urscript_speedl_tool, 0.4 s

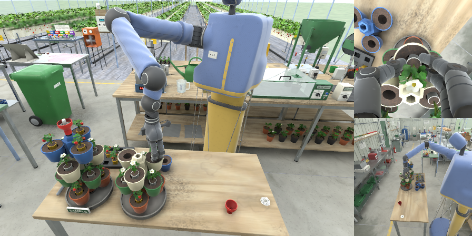R -100 604 637, -1 100 0, 43 0 -90, 24, tips 0 -25 177, 15 21 178, -15 22 178. Base. Camera 895, 0 54 84, 100 -1 0

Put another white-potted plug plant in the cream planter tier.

speedl(in_tool([0.000, 0.000, -0.009, 0.00, 0.00, 0.00]), a=5)
rq_move(202)
set_thumb([0.000, -0.020, 0.002])
set_index([0.000, 0.019, 0.002])
set_middle([0.000, 0.018, 0.002])
set_base([0.000, 0.000, 0.000])
